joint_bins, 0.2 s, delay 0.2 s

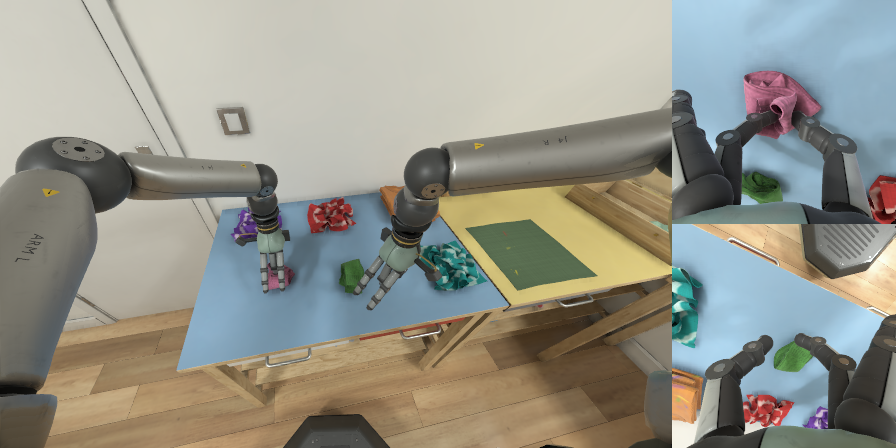R joints 117 34 -117 121 -70 14 48, 451 -155 925, 0 0 -100, -59 81 0, 24, tips 0 -22 145, 23 102 129, 0 20 147, -23 102 129. L joints 103 20 -128 78 -64 28 -27, 567 172 823, -18 -3 -98, 98 10 -19, 13, tips 0 16 144, 23 -99 132, 0 -14 146, -23 -98 132. Torso joints 681. Base. Camera 138 -2 1412, 72 -2 -69, -3 -100 0

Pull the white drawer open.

128 128 128 128 128 127 128 50 128 128 128 128 128 128 128 128 128 128 128 128 120 121 135 102 116 132 110 26 128 128 128 128 128 128 128 128 128 128 127 127 129 128 128 128
